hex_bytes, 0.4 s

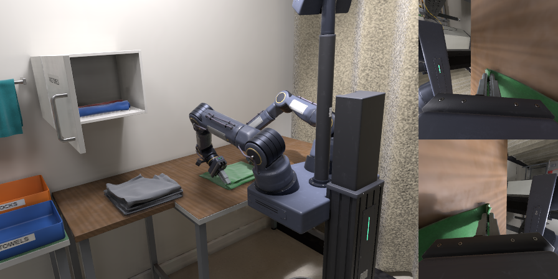R 257 636 1563, 46 62 -64, 36 -79 -50, 4. L 51 635 1411, 46 62 -63, -36 79 50, 4. Base. Camera 665, -2 28 96, 100 6 0

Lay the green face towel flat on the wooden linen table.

7F37E585588E80B7EAF9B7EC82085A7737FC7FDFFF800800800
